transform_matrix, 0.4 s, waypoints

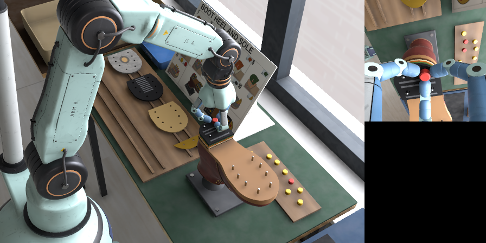R 404 -11 1019, 0 0 -100, 75 -66 0, 18, tips 0 -18 132, 14 8 132, -15 8 132. Base. Camera -129 -738 1947, 35 60 -72, 86 -50 1
matrix: 0.658 0.753 0.004 0.404 0.753 -0.658 0.004 -0.011 0.006 0.001 -1.000 1.019; gripper: 0.018; thumb: 0.000 -0.018 0.132; index: 0.014 0.008 0.132; middle: -0.015 0.008 0.132
base: 0.000 0.000 0.000

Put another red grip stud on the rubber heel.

matrix: 0.654 0.756 0.007 0.404 0.756 -0.654 0.006 -0.011 0.009 0.002 -1.000 1.023; gripper: 0.025; thumb: 0.000 -0.021 0.133; index: 0.017 0.010 0.133; middle: -0.018 0.011 0.133
base: -0.001 0.000 0.000
